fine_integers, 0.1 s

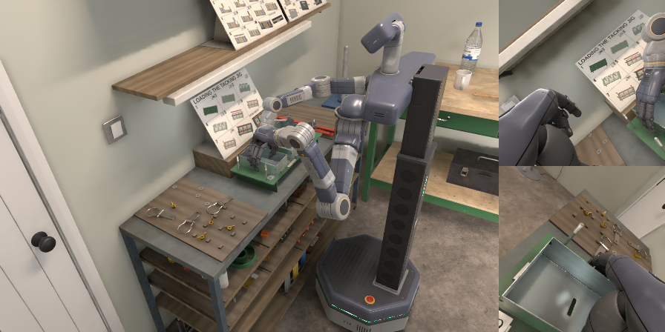R 454 240 106, 0 -1 -100, -3 100 -1, 96, tips 15 -19 119, 21 118 116, 4 112 123, -12 112 119, -27 111 98. L 329 430 311, 46 -13 -88, -85 22 -48, 51, tips 15 -2 124, 14 -92 125, 6 -44 74, -10 -40 66, -21 -39 59. Base. Camera -330 1395 1038, 50 -66 -57, -83 -56 -7
45388,24032,10567,-534,31369,-218,9600,1499,-1931,11895,2102,11800,11646,362,11212,12252,-1234,11223,11885,-2714,11089,9758,32912,43007,31095,-16959,22060,-5670,5119,1485,-156,12424,1443,-9198,12528,632,-4351,7391,-960,-4002,6626,-2148,-3885,5935,0,0,0

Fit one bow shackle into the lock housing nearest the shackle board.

45350,24041,12179,-535,31370,-213,9600,1505,-1847,11958,2103,11200,12052,367,11199,12266,-1234,11277,11866,-2791,11009,9812,32885,43000,31112,-16956,22060,-5661,5117,1477,-146,12422,1438,-9195,12530,633,-4354,7383,-967,-4025,6557,-2120,-3935,5905,-2,4,0
